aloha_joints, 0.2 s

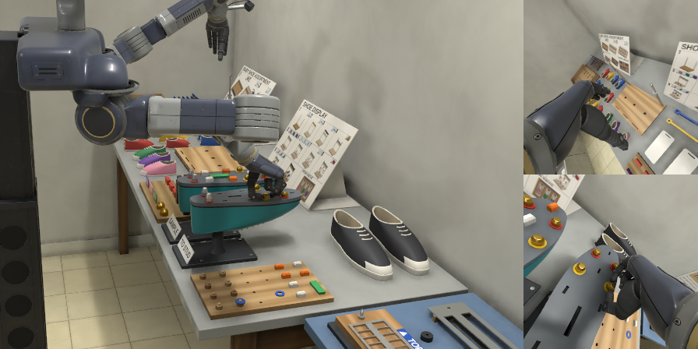R joints 24 93 -109 105 45 -69 95, 498 -47 152, 5 0 -100, 100 2 5, 11, tips 15 28 107, 18 64 108, 7 45 63, -10 42 56, -22 42 51. L joints 56 100 -57 54 44 -104 53, 539 558 429, -1 0 -100, -34 -94 0, 96, tips 15 12 123, 21 -106 124, 4 -106 125, -13 -107 122, -28 -104 102. Torso joints 644. Base. Camera -43 -1451 753, 33 88 -33, 94 -33 6
[0.981, 1.747, -0.998, 0.949, 0.762, -1.811, 0.932, 1.00, 0.015, 0.012, 0.123, 0.021, -0.106, 0.124, 0.004, -0.106, 0.125, -0.013, -0.107, 0.122, -0.028, -0.104, 0.102, 0.419, 1.617, -1.908, 1.830, 0.781, -1.198, 1.659, 0.12, 0.015, 0.028, 0.107, 0.018, 0.064, 0.108, 0.007, 0.045, 0.063, -0.010, 0.042, 0.056, -0.022, 0.042, 0.051, 0.644, 0.000, 0.000, 0.000]

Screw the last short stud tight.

[0.980, 1.747, -0.999, 0.945, 0.761, -1.808, 0.930, 1.00, 0.015, 0.012, 0.123, 0.021, -0.106, 0.124, 0.004, -0.106, 0.125, -0.013, -0.107, 0.122, -0.028, -0.104, 0.102, 0.556, 1.685, -1.963, 1.827, 0.871, -0.764, 1.212, 0.11, 0.016, 0.029, 0.107, 0.018, 0.064, 0.108, 0.007, 0.044, 0.066, -0.010, 0.042, 0.059, -0.022, 0.041, 0.053, 0.644, 0.000, 0.000, 0.000]
